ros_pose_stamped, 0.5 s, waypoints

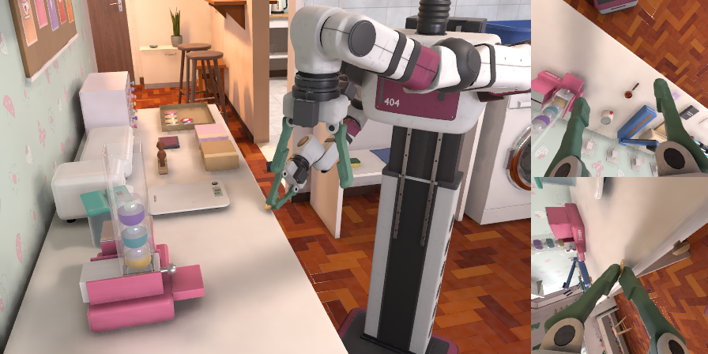R 195 -317 22, 87 -7 -49, -44 34 -83, 1. L 542 -48 311, 2 -1 -100, -6 100 -1, 100. Camera 1128 225 597, -78 -47 -42, -52 86 0
right_pose: {position: {x: 0.1948, y: -0.3175, z: 0.0221}, orientation: {x: -0.481, y: 0.716, z: -0.316, w: 0.395}}
right_gripper: {position: 0.0006}
left_pose: {position: {x: 0.5420, y: -0.0476, z: 0.3109}, orientation: {x: -0.032, y: 0.999, z: -0.005, w: 0.010}}
left_gripper: {position: 0.1000}

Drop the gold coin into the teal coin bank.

right_pose: {position: {x: 0.3046, y: -0.4215, z: 0.0669}, orientation: {x: -0.454, y: 0.730, z: -0.363, w: 0.360}}
right_gripper: {position: 0.0000}
left_pose: {position: {x: 0.5419, y: -0.0474, z: 0.3110}, orientation: {x: -0.032, y: 0.999, z: -0.005, w: 0.010}}
